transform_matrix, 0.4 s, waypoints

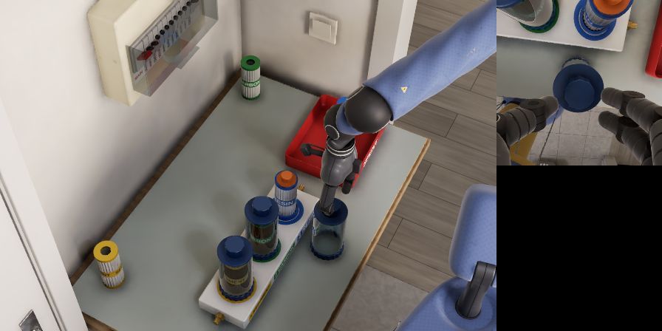R 499 -77 1073, 3 -3 -100, 52 -85 4, 48, tips 0 -36 176, 15 34 178, -15 34 178. Camera -287 648 2472, 54 -34 -77, -55 -84 -1
matrix: 0.852 0.523 0.029 0.499 0.524 -0.851 -0.034 -0.077 0.007 0.044 -0.999 1.073; gripper: 0.048; thumb: 0.000 -0.036 0.176; index: 0.015 0.034 0.178; middle: -0.015 0.034 0.178

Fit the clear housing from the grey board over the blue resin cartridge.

matrix: 0.852 0.522 0.028 0.500 0.523 -0.852 -0.034 -0.074 0.006 0.044 -0.999 1.042; index: 0.015 0.035 0.178; middle: -0.015 0.035 0.178
